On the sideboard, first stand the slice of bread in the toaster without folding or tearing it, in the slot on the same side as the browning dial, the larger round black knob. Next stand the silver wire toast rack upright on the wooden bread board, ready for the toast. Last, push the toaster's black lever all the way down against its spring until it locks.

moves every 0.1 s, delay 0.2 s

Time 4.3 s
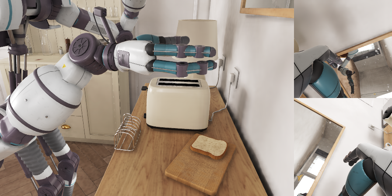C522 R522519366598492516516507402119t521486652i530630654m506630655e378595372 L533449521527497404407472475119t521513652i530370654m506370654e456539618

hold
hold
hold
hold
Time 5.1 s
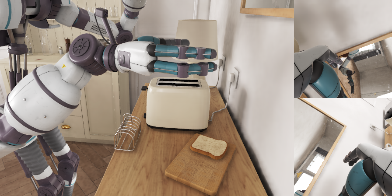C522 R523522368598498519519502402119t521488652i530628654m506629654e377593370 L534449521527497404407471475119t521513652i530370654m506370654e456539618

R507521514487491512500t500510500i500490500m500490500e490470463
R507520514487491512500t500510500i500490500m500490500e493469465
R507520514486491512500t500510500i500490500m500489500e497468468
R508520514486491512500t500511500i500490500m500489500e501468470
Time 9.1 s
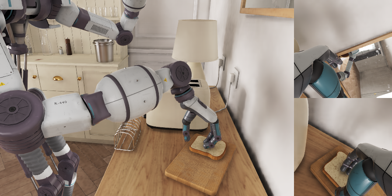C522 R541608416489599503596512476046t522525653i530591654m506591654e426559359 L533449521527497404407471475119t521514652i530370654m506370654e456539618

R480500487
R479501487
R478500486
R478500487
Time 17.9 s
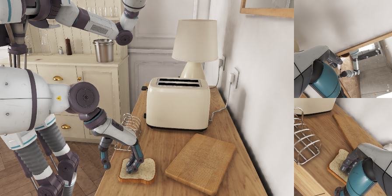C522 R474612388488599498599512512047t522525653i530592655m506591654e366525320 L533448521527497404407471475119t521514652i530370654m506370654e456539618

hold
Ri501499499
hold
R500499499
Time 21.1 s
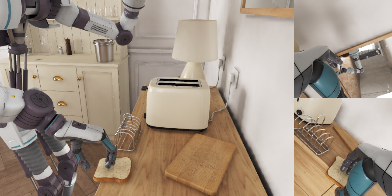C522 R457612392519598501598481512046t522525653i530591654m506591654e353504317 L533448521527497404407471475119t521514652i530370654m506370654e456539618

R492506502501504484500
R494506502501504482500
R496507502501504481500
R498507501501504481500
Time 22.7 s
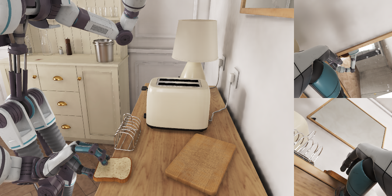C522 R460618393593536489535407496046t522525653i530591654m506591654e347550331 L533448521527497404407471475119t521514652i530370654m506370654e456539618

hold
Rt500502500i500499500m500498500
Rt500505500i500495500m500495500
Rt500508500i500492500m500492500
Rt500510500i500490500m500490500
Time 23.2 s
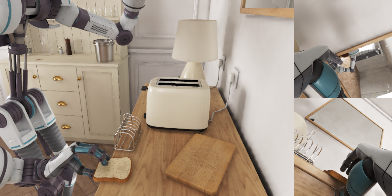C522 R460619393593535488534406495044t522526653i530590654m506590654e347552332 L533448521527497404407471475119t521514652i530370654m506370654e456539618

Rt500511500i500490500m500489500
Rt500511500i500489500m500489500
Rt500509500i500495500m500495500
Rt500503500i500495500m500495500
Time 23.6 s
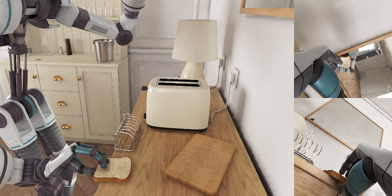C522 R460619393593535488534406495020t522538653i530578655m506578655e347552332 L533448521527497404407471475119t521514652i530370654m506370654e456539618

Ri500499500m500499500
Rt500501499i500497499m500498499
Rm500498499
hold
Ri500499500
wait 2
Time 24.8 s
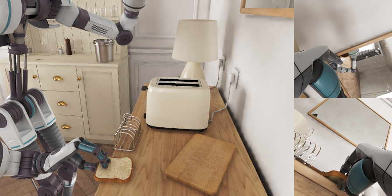C522 R462614392588547491547412496008t522543653i530572654m506571654e347544328 L533448521527497404407472475119t521514652i530370654m506370654e456539618

R510477492501496518500
R512476490500496517500
R515476489498495517500
R519475487496494517500
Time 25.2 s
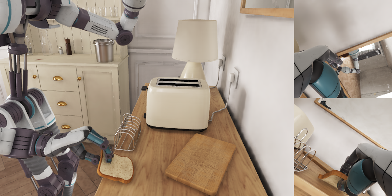C522 R466606389573568496568427498008t522543653i530572654m506571654e350523320 L533448521527497404407471475119t521514652i530370654m506370654e456539618

R521474485496493516500
R521475485496492515500
R521476487495492514500
R520476491494493511500
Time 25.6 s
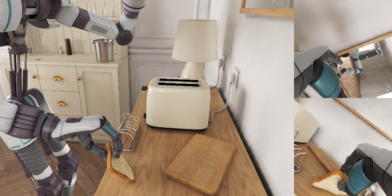C522 R473596383555584498583446509008t522543653i530572654m506571654e352502317 L533448521527497404407471475119t521514652i530370654m506370654e456539618

R519476497495493509500
R519476502495492507500
R519476507494492505500
R519476512494491502500
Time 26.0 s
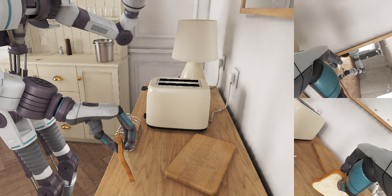C522 R481587381542591496589460523008t522543653i530572654m506571654e353494317 L533448521527497404407471475119t521514652i530370654m506370654e456539618

R519476516494490500500
R520475518494490499500
R521474520494490498500
R522471522493489498500
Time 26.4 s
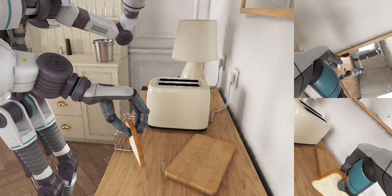C522 R489576386540591493585465538008t522543653i530572654m506571654e355499317 L533448521527497404407471475119t521514652i530370654m506370654e456539618

R524470524492487498500
R525468526492486498500
R526466527492486498500e537528507
R527465528491486497500e541524508
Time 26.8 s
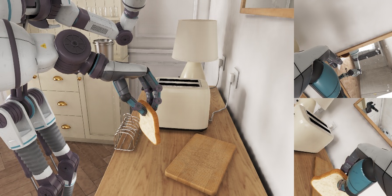C522 R499564395545589491576467556008t522543653i530572654m506571654e362513318 L533448521527497404407471475119t521514652i530370654m506370654e456539618

R527466529491486497500
R525468529492487498500
R522472531492487498500
R519477533492488498500
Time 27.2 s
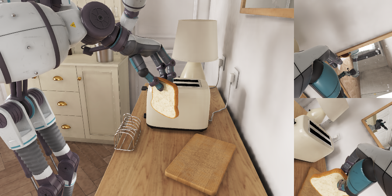C522 R510549407550586489562473574008t522543653i530572654m506571654e379524321 L533448521527497404407471475119t521514652i530370654m506370654e456539618

R516483535493489498500
R512489538493489498500
R509494540493490498500
R507497542494490498500
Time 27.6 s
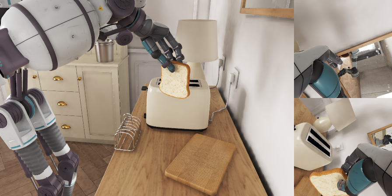C522 R518541421555583489547480586008t522543653i530572654m506571654e398530328 L533448521527497404407471475119t521514652i530370654m506370654e456539618

R505499543494490498500
R505499543494490498500
R505500544494491498500
R505500544494491499500
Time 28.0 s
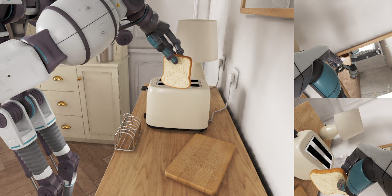C522 R521539439559580489533488594008t522543653i530572654m506571654e415535337 L533448521527497404407471475119t521514652i530370654m506370654e456539618

R505500543494490498500
R505500543494490498500
R504501540494491499500
R503499525
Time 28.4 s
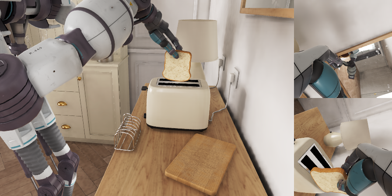C522 R524539458562578491519496598008t522543653i530572654m506571654e430537347 L533448521527497404407471475119t521514652i530370654m506370654e456539618

R501500509499498500500
hold
R499499498 L499499498
hold
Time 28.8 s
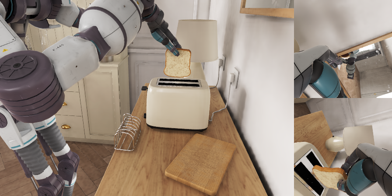C522 R525540467563577491513501599008t522543653i530572654m506571654e439537355 L534449521527497404407471475119t521514652i530370654m506370654e456539618

hold
hold
L500500501
hold
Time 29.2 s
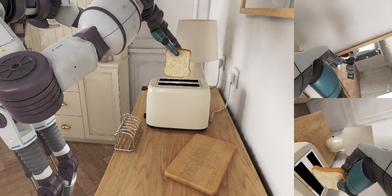C522 R525539466563577492513500599008t522543653i530572654m506571654e439537355 L533448521527497404407471475119t521514652i530370654m506370654e456539618

hold
hold
hold
hold
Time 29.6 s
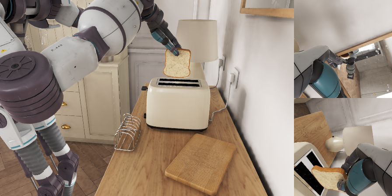C522 R525539466563577492513500599008t522543653i530572654m506571654e439537355 L533448521527497404407471475119t521514652i530370654m506370654e456539618

hold
hold
hold
R502506499500499500500e497499497
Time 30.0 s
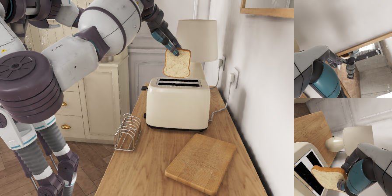C522 R525539466563577492513500599008t522543653i530572654m506571654e439537354 L533448521527497404407471475119t521514652i530370654m506370654e456539618

R505512497500498500500
R506516496500498500500
R505517496500498500500
R503518498500498500500
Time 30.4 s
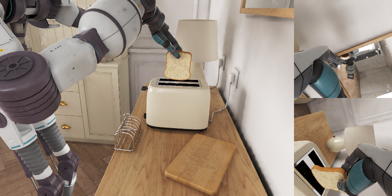C522 R526543466564577493511500599008t522543653i530572654m506571654e438537354 L533448521527497404407471475119t521514652i530370654m506370654e456539618

R501519499
R500520500 L500500500
R500522501
R500523501
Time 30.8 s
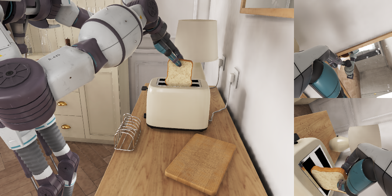C522 R527550465564577494509500600008t522543653i530572654m506571654e435540353 L533448521527497404407471475119t521514652i530370654m506370654e456539618

R500523500
R500523500
R500521500
R500514500
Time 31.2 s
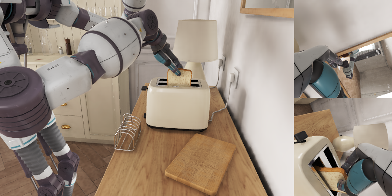C522 R527560465564577494509500600008t522543653i530572654m506571654e432544353 L533448521527497404407471475119t521514652i530370654m506370654e456539618

hold
hold
hold
hold
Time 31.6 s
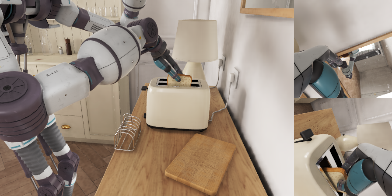C522 R527565465564577494509500600008t522543653i530572654m506571654e430547353 L533448521527497404407471475119t521514652i530370654m506370654e456539618

Rt500498500i500502500m500503500
Rt500494500i500507500m500508500
Rt500491500i500510500m500510500
hold
hold
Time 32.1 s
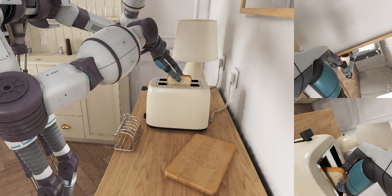C522 R527565465564577494509500600016t522540653i530576654m506576654e430547353 L533448521527497404407471475119t521514652i530370654m506370654e456539618

hold
hold
hold
R495487501t500496500i500504500m500504500
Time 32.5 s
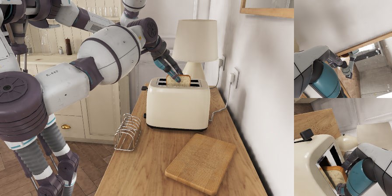C522 R527565465564577494509500600027t522534653i530582654m506582654e430547353 L533448521527497404407471475119t521514652i530370654m506370654e456539618

R490474501t500493500i500507500m500508500
R486470499
R482476496501501501500
R475486489502501501500
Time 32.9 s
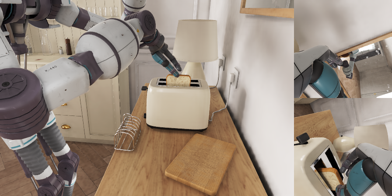C522 R524558465564577494509500600037t522529653i530587654m506587654e431545353 L533448521527497404407472475119t521514652i530370654m506370654e456539618

R467495481504501502500
R461503476505501502500
R458506474505501502500
R458508474504501503500
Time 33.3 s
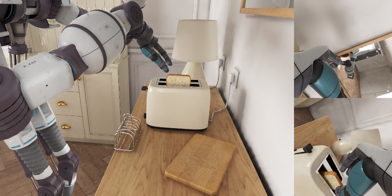C522 R512553460562578496511496599041t522527653i530589654m506590654e425542346 L534449521527497404407471475119t521514652i530370654m506370654e456539618

R459510475504502503500
R462514477504502503500
R463519478504501503500
R466525479504501502500
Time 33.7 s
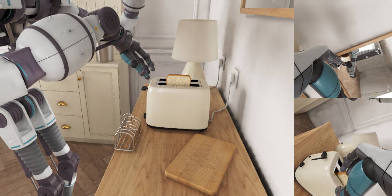C522 R495556449560580500513491599041t522527653i530589654m506590654e404538333 L533448521527497404407471475119t521514652i530370654m506370654e456539618

R469531480503501502500
R471536482503500502500
R473539483502500502500
R474540484502501501500
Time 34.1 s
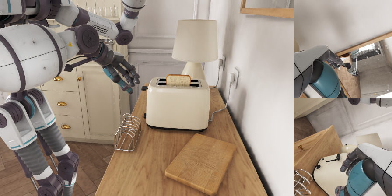C522 R480567441558582503515486598041t522527653i530589654m506590654e382531324 L533448521527497404407471475119t521514652i530370654m506370654e456539618

R476537485502501501500
R484523490
R494509496
R500501500
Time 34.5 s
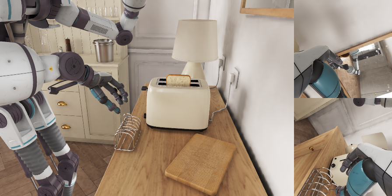C522 R470583434556583505516483597041t522527653i530589654m506590654e367523320 L533448521527497404407471475119t521514652i530370654m506370654e456539618

hold
hold
hold
R502510501499501495500t500503500i500498500m500497500
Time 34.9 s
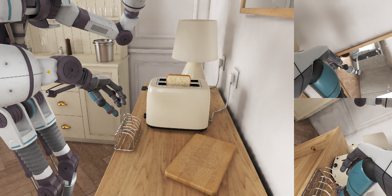C522 R469584434556583505516483597041t522527653i530589654m506590654e366522320 L534449521527497404407471475119t521514652i530370654m506370654e456539618

R504520502499502491500t500504500i500496500m500496500
R506523502499501492500m500496500
R509518501t500503500i500496500m500496500
R511516501i500496500m500496500
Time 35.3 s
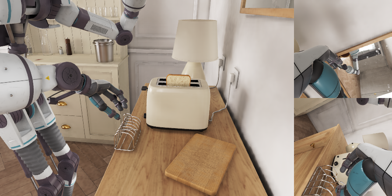C522 R470589435562578504516483597036t522530653i530586654m506587654e365526321 L533449521527497404407471475119t521514652i530370654m506370654e456539618

R512514501t500502500i500496500m500496500
R507509501t500503500i500496500m500496500
Ri500496500m500496500
Rt499503500i500496500m500496500
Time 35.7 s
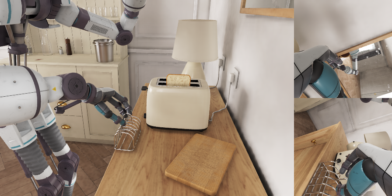C522 R475595435564577503516483597029t522533653i530581654m506582654e367533323 L533448521527497404407471475119t521514652i530370654m506370654e456539618

Rt499503500i500496500m500496500
Ri500496500m500496500
Rt500503500i500496500m500496500
Rt500503500i500496500m500496500
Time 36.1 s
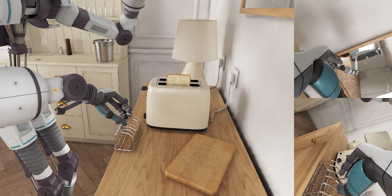C522 R475596435564577503516483597020t521536653i530576654m506577654e367533323 L533448521527497404407471475119t521514652i530370654m506370654e456539618

Rt500503500i500496500m500496500
Rt500503500i500496500m500496500
Rt500503500i500496500m500496500
Rt500503500i500495500m500496500
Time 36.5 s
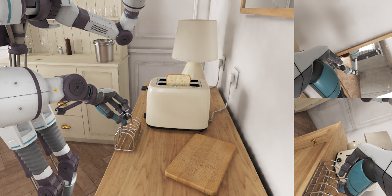C522 R475596435564577503516483597012t521539653i530571654m506572654e367533323 L533448521527497404407471475119t521514652i530370654m506370654e456539618

Rt500503500i500495500m500496500
Rt500503500m500496500
Rt500504500
R501498500
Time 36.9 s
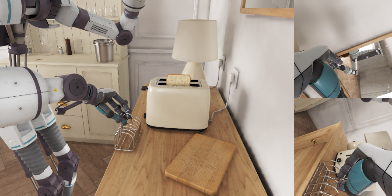C522 R475596435564577503516483597003t522543653i530566655m506567654e367533323 L533448521527497404407471475119t521514652i530370654m506370654e456539618

R502486497t500504500
R502474495t500501500i500499500
R503468494t500503499i500496499m500499499
R504469494t500505498i500495498m500498499
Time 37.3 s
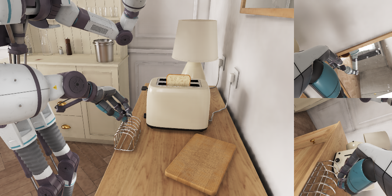C522 R476592434564577503516483597000t522546653i530565655m506565655e367532323 L533448521527497404407471475119t521514652i530370654m506370654e456539618

R510473492500501500500
R518481488t500506498i500496498
R528490485500502500500t501506498i500496498m500499499
R535496483500503500500t502506498
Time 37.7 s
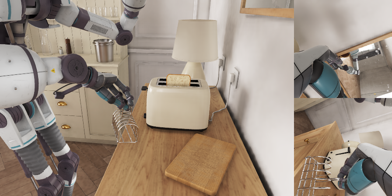C522 R479580431564577503517483597000t521548652i530563654m506563654e368524320 L533448521527497404407472475119t521514652i530370654m506370654e456539618

R538499482500503500500m500499500e517505502
R539499481500503499500
R539499481500503499500
R539500481500503500500i499495499
